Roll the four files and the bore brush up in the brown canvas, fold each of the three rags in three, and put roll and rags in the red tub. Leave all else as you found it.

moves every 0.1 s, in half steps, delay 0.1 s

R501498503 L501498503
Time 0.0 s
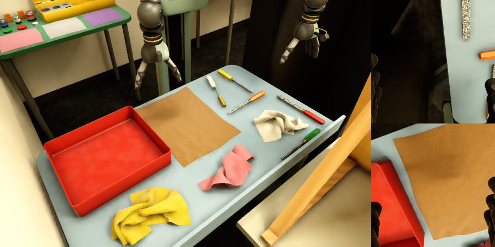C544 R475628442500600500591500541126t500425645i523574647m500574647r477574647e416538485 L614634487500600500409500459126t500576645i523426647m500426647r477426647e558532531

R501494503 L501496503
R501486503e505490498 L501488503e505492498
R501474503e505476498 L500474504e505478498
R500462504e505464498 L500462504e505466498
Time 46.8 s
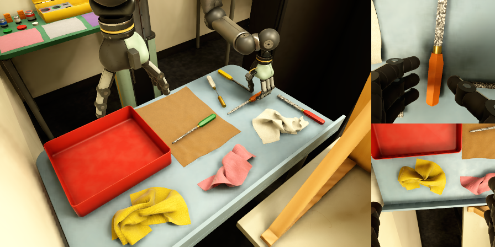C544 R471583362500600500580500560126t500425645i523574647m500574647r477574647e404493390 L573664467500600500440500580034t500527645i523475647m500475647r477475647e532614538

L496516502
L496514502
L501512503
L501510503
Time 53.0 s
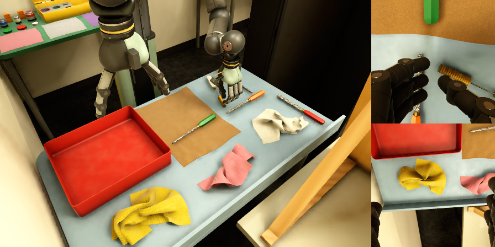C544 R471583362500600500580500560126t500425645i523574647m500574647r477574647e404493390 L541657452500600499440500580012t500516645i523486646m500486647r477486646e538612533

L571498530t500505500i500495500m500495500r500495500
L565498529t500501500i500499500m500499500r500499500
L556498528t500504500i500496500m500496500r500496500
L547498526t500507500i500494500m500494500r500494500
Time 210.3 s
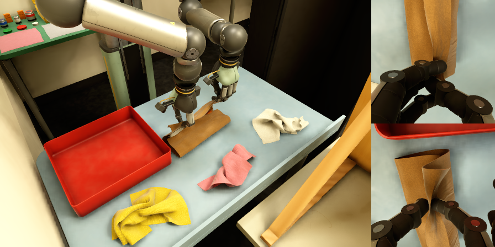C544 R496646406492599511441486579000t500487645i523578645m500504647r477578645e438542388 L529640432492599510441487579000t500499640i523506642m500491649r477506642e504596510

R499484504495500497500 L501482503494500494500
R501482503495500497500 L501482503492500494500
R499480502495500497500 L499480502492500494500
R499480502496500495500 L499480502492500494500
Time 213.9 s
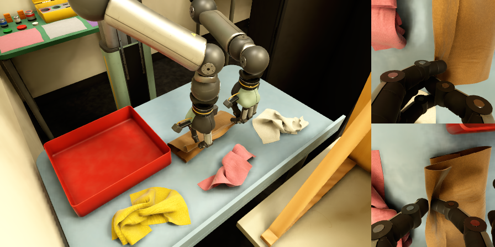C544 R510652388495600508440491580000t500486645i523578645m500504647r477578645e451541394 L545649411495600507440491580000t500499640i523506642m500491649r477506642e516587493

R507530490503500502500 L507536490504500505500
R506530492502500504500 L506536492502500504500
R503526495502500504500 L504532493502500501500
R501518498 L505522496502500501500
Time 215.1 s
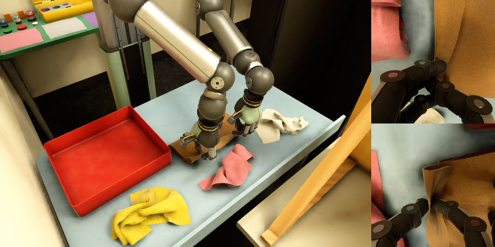C544 R513662385491599511441486579000t500486645i523578645m500504647r477578645e467550412 L547661408491599511441486579000t500499640i523506642m500491649r477506642e520581484

hold
hold
hold
hold
hold
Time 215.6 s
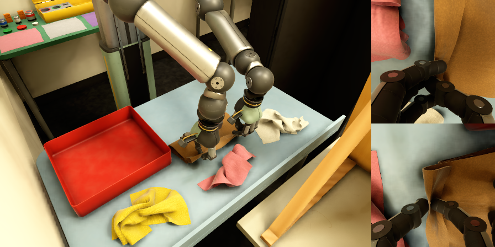C544 R513662385491599511441486579000t500486645i523578645m500504647r477578645e467550412 L547661408491599511441486579000t500499640i523506642m500491649r477506642e520581484

hold
hold
hold
hold
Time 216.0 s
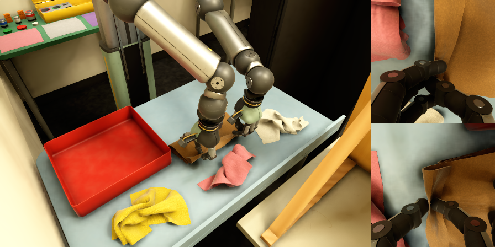C544 R513662385491599511441486579000t500486645i523578645m500504647r477578645e467550412 L547661408491599511441486579000t500499640i523506642m500491649r477506642e520581484

Rt500506497i500503499m500490495r500503499 Lt500494497i500497502m500516493r500497501
Rt500499499i500513493m500503498r500512494 Lt500507502i500486504m500502497r500486504
R492494504t500491500i500517490m500515500r500519488 L498500503498500499500t500521505i500481504m500489499r500482504
R492494504498500499500t500489500i500519487m500518500r500518488 L498502503t500524504i500477503m500486498r500477503
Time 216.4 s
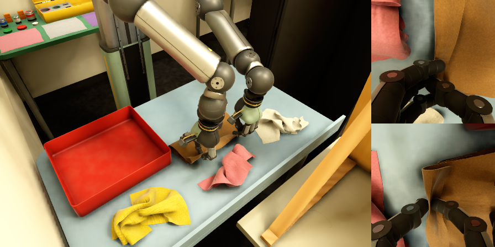C544 R513662385491599511441486579000t500486645i523582643m500505647r477582643e467550412 L547661408491599511441486579000t500500640i523502643m500491649r477502643e520581484

R494496506497500498500t500490500i500514490m500517500r500513491 L498502503497500498500t500521504i500482502r500482502
R496496507i500508494m500509500r500508494 L498502503t500512501i500488501r500488501
R494494506497500498500i500504497m500503500 L497502505497500498500
R494494506t500499500i500501499
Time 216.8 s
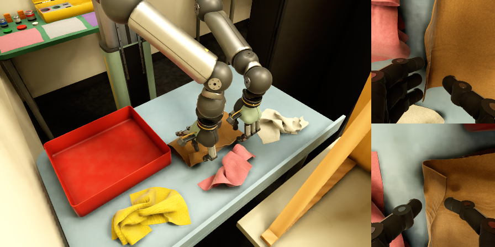C544 R512662385492599510441488579028t500476645i523602630m500523646r477601631e463549408 L547662409493599510441488580027t500522645i523479647m500478647r477480647e520582485

L498500503
hold
hold
Ri500502498
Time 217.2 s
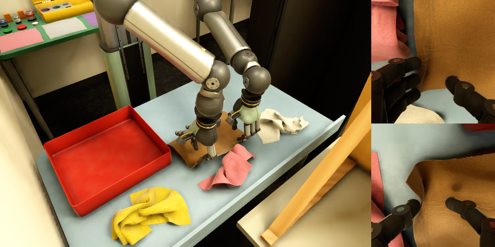C544 R512661385493599509441489580030t500475645i523601630m500523646r477602629e461548405 L547662409493599509441489580030t500524645i523477647m500477647r477477647e519583486

hold
hold
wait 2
R495496504
R494494506
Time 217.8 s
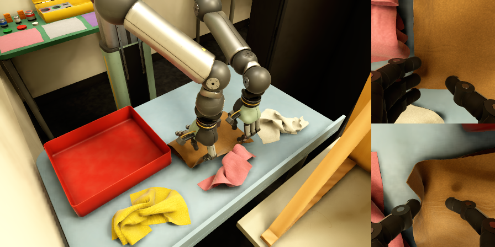C544 R512661385493599509441489580030t500475645i523601631m500523646r477602629e461548405 L547662409493599509441489580030t500525645i523477647m500477647r477477647e519583486

hold
hold
hold
R499490502497500498500t500496500m500504500 L501490503497500498500t500504500i500497500m500497500r500496500
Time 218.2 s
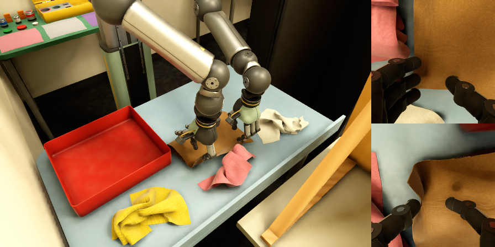C544 R512661386493599509441489580030t500475645i523601631m500523646r477602629e460548404 L547662409493599509441489580030t500525645i523477647m500477647r477477647e519583486

R499478502496500495500t500493500m500507500 L501480503t500507500i500493500m500493500r500493500
R497466501496500495500t500490500m500510500 L500470500496500495500t500510500i500490500m500490500r500490500
R498460499495500497500t500488500m500511500 L501464498494500494500t500511500i500489500m500489500r500489500
R500464500493500496500t500488500m500512500 L500468500493500496500t500512500i500488500m500489499r500488500
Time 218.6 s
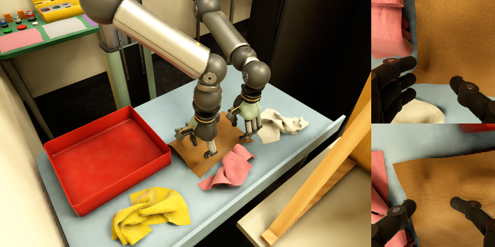C544 R512656385496600506440493580044t500468645i523601631m500530647r477602629e455545399 L547657408496600506440493580045t500531645i523470647m500469647r477470647e518584489

R499472502t500487500m500512500 L502474501495500497500t500513500i500488500m500488500r500488500
R498484503497500498500t500487500m500512500 L499484504497498498500t500513500i500488500m500488500r500488500
R498492506t500487500m500512500 L496494507t500513500i500488500m500488500r500488500
R493498510498498499500t500487500m500512500 L492496512t500513500i500488500m500488500r500488500
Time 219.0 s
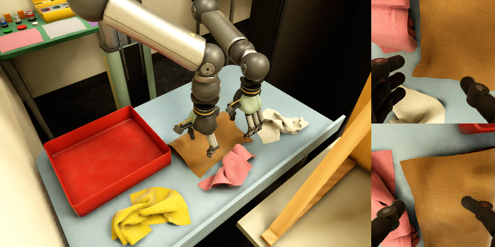C544 R512651385498600503440497580069t500456645i523601631m500543647r477602629e451541394 L547653408498600502440497580069t500543645i523457647m500457647r477457647e517586492

R490498512t500488500m500512500 L487496516498498499500t500513500i500488500m500488500r500488500
R486496514499498497500t500487500m500512500 L484496521t500513500i500489500m500489500r500489500
R486496517499496497500t500488500m500512500 L483496522498498499500t500512499i500489499m500489499r500489499
R483498518t500489500m500510500 L481498526498496499500t500511500i500490499m500490499r500490499
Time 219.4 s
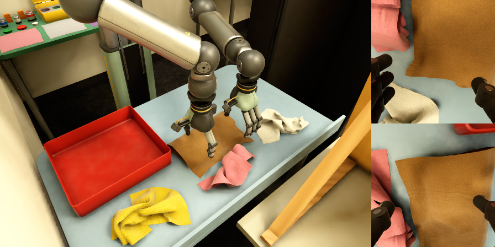C544 R510651387499600502439498579101t500440645i523601631m500559647r477602629e448541392 L544652412499600501439498579101t500560645i523441647m500441647r477441647e515589496

R484498521500496500500t500492500 L481498528t500509500
R481498521500496500500 L480498530500496500500t500505500
R480498523498496499500t500499500 L477498531500496500500i500499500
R480498523498496499500 L477498531501496498500
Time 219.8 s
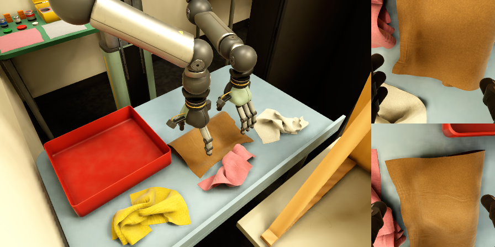C544 R506651392500600501437499577118t500431645i523601631m500568647r477602629e444541390 L540652417499600501436499577118t500569645i523433646m500433646r477433646e512592502

R481498521500496500500 L478496529499496497500
R483498522500496500500 L478498529498496499500
R483498522 L478500529500496500500
R485498519500496500500 L481498526500496500500t500499500
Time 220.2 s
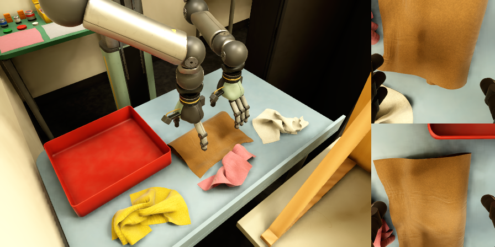C544 R502651396500600501434500575118t500432645i523601631m500568647r477602629e440541388 L535652424500600500434500575118t500569645i523433646m500433646r477433646e510595510

R486498517 L482498524
R487498516500498500500 L486498522500498500500
R488498514 L488498518
R493498510499498502500 L492498512500498500500
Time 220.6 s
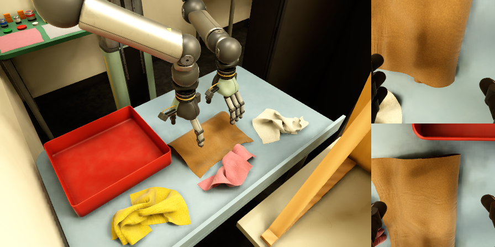C544 R500651399500600501433500574118t500431645i523601631m500568647r477602629e437542387 L532652428500600500433500574118t500568645i523433646m500433646r477433646e508597515

R496500507 L494500508
hold
hold
hold
hold
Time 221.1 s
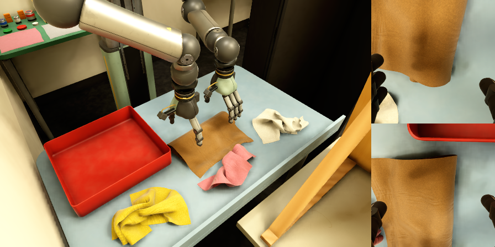C544 R499651400499600500432499574118t500431645i523601631m500568647r477602629e437542387 L531652429500600500432500573118t500568645i523433646m500433646r477433646e507597517

hold
R502498501
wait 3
Rt500499500i500501499r500499501
Rt500498500i500495504m500502500r500492506
Rt500495500i500488509m500504500r500482512
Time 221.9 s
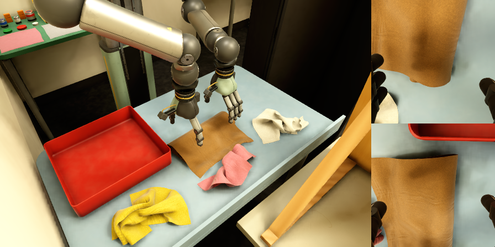C544 R499651400499600500432499574119t500431645i523600631m500568647r477602630e437542388 L531652429500600500432500573118t500568645i523433646m500433646r477433646e507597517

Rt500494500i500482512m500505500r500480513
Ri500480510m500504500r500480511
hold
hold
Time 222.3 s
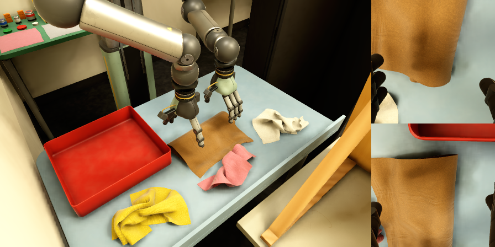C544 R499651400499600500432499574126t500425645i523577647m500574647r477579645e437542388 L531652429500600500432500573118t500568645i523433646m500433646r477433646e507597517

hold
hold
R500504500t500501500r500499500 L499504502t500499500i500501500m500501500r500501500
R501510498498500499500t500505502i500498501m500498501r500497501 L499510502t500498500i500503500m500502500r500502500
R503520499498502499500t500501500i500499500m500499500r500498500 L498518499500502500500t500498501i500502501
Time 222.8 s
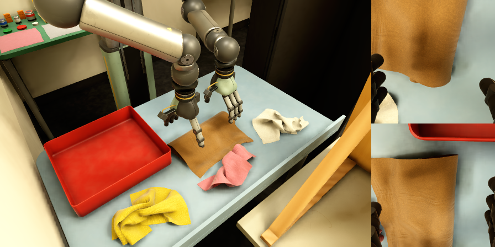C544 R499651400499600500432499574126t500425645i523574647m500574647r477574647e437542388 L531652429500600500432500573117t500568645i523433646m500433646r477433646e507597517

R504526498498504499500t500503500i500495500m500496500r500496500 L498524499498504499500t500491502i500505501m500505501r500505501
R503530495t500502499r500496500 L498528499t500498500i500503500m500503500r500503500
R503532495498502496500t500503499i500496499m500496499r500496499 L498532499498502499500t500499500i500501500m500502500r500502500
R502532497t500503499i500497499m500496499r500496499 L498530499t500493501i500504501m500505501r500505501
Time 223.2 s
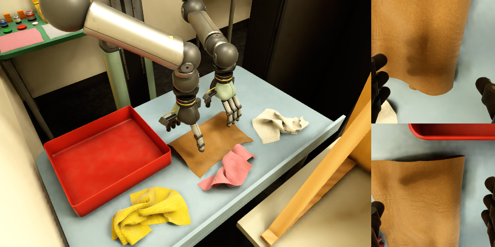C544 R500656399500600499434500575125t500428646i523570647m500571647r477570647e439545389 L531657429501600499433501575109t500564646i523437647m500437647r477437647e507597517

R501528498498502499500i500501500m500499500r500500499 L498526499498502499500t500500499i500501500m500501500r500501500
R500524500t500503501i500498501m500499501r500499501 L498522499t500499500m500501500r500501500
R499522502t500499500i500499500m500499500r500499500 L499522502t500491501i500505501m500505501r500505501
R501520503t500501500i500499500m500499500 L501522503t500500499i500499500m500499500r500499500
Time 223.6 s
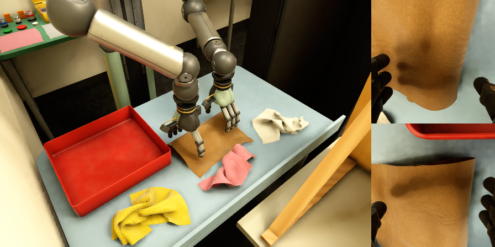C544 R501664398501600499435502576118t500431645i523568647m500567647r477567646e440549392 L531664428501600499435502576104t500562646i523440647m500440647r477440647e508597516

R501520503t500504501i500498500m500498500r500497500 L501520503t500492500i500504500m500504500r500504500
R499518502t500509502i500496501m500496501r500496501 L499518502t500505499i500498499m500498499r500498499
R499514502t500500499i500500499m500500499r500501500 L499516502m500498499r500498499
R499510502t500498499i500501500 L499510502t500505499
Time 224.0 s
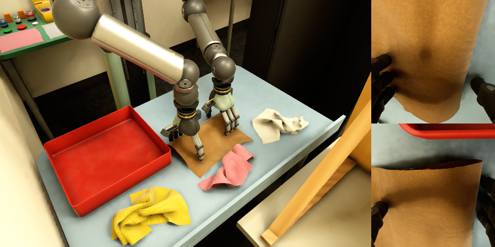C544 R501668398501600499435502576112t500435646i523565647m500565647r477564647e441551394 L531669428501600499434502575097t500557646i523442647m500443647r477443647e508597516

R499506502m500502499 L499506502
R498504503
Rr500501500
hold
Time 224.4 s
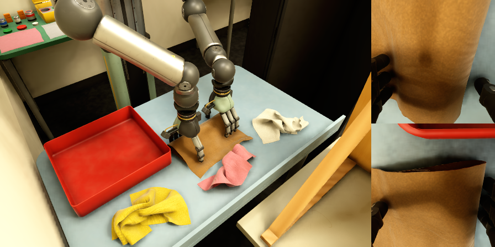C544 R501670398501600499435502576115t500433645i523566647m500565646r477565647e441552394 L531670428501600499434502576104t500562645i523440647m500440647r477440647e508597515

Rr500501500 Lt500501500
Rt500502500i500499500m500497500r500499500 Lt500496500i500501500m500502500r500502500
Rt500505500i500495500m500494500r500495500 Lt500493500i500505500m500505500r500506500
Rt500509500i500492500m500491500r500491500 Lt500489500i500508500m500509500r500509500
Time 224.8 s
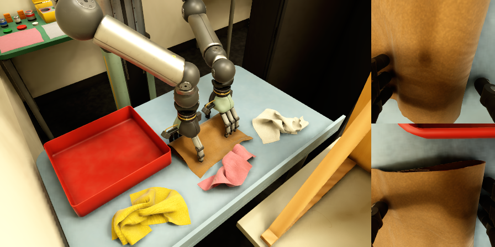C544 R501670398501600499435501576112t500434645i523565647m500564646r477565647e442552395 L531670428501600499434502576103t500561645i523440647m500441646r477441646e508597515

Rt500510500i500489500m500489500r500488500 Lt500489500i500511500m500511500r500511500
Rt500509499i500488500m500488500r500487500 Lt500491500i500512500m500511500r500511500
Ri500487500m500488500r500487500 Lt500493500i500512500m500511500r500512500
Rt500506500i500487501m500487501r500487501 Lt500493500i500512500m500512500r500512500
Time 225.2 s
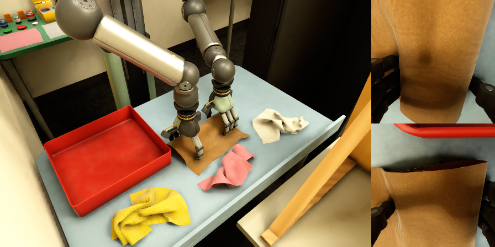C544 R501670398501600499435501576094t500443645i523557646m500555646r477556646e442552395 L530670428501600499434501576084t500553645i523451647m500451646r477451646e508597515

Rt500506500i500487501m500487501r500486501 L501502503t500492500i500512500m500512500r500512500
Rt500507500i500487500m500487500r500487500 Lt500491500i500512500m500512500r500512500
Rt500508500i500488500m500488500r500488500 Lt500499500i500501500m500501500r500501500
Rt500509500i500488500m500488500r500488500 Lt500493501i500504500m500503500r500502500
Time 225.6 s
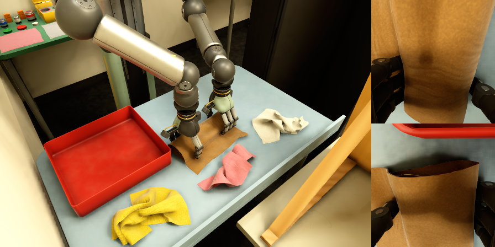C544 R501670398501600500435501576076t500448645i523545647m500542646r477545646e442552395 L531670428501600498434502575072t500551645i523460647m500461647r477462647e508597515

Rt500509500i500488500m500500501r500488500 Lt500487500i500507499m500506499r500505499
Rt500509500i500488500m500502500r500488500 Lt500486500
Rt500510500i500495500r500488500
Rt500511500i500495500
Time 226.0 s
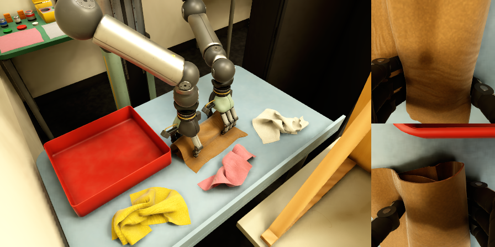C544 R501670398501600499434501576062t500458645i523532647m500537647r477536647e442552395 L531670428501600498434502575068t500548645i523461647m500462646r477464646e508597515

R498504499t500512500i500496500r500495500 Lt500490499i500507499m500506500r500506500
Rt500505500r500495500 Lt500490499i500507500m500507500r500506500
Rt500500499 Lm500507500r500506500
Rt500498500 Lt500491500i500507500m500507500r500505500
